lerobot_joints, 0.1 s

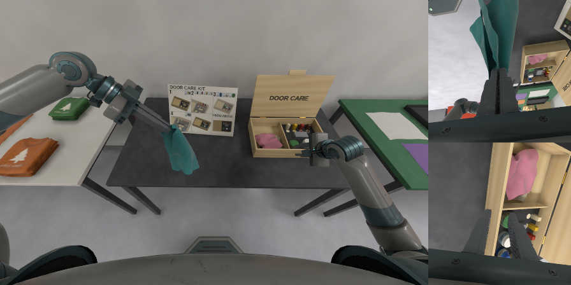R joints 2 42 -1 125 34 -86 114, 552 -408 166, 56 0 -83, 83 0 56, 30. L joints 72 60 -62 124 109 -70 -30, 483 160 396, -1 -65 -76, 100 -1 0, 3. Torso joints 851. Base. Head 0 52. Camera 130 0 769, 61 0 -79, 0 -100 0
{"right_j1.pos": 2.4, "right_j2.pos": 42.0, "right_j3.pos": -1.3, "right_j4.pos": 125.4, "right_j5.pos": 33.8, "right_j6.pos": -85.7, "right_j7.pos": 113.7, "right_grip.pos": 24, "left_j1.pos": 72.0, "left_j2.pos": 60.3, "left_j3.pos": -62.0, "left_j4.pos": 124.4, "left_j5.pos": 109.1, "left_j6.pos": -69.7, "left_j7.pos": -29.9, "left_grip.pos": 2, "t1.pos": 851.3, "forward.pos": 0.0, "left.pos": 0.0, "turn_left.pos": 0.0, "pan.pos": 0.0, "tilt.pos": 51.9}

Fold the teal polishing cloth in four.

{"right_j1.pos": 2.3, "right_j2.pos": 42.0, "right_j3.pos": -1.4, "right_j4.pos": 125.5, "right_j5.pos": 33.6, "right_j6.pos": -85.4, "right_j7.pos": 113.6, "right_grip.pos": 24, "left_j1.pos": 72.0, "left_j2.pos": 60.4, "left_j3.pos": -62.0, "left_j4.pos": 124.5, "left_j5.pos": 109.0, "left_j6.pos": -69.6, "left_j7.pos": -29.6, "left_grip.pos": 3, "t1.pos": 851.3, "forward.pos": -0.1, "left.pos": 0.0, "turn_left.pos": 0.0, "pan.pos": 0.0, "tilt.pos": 51.9}
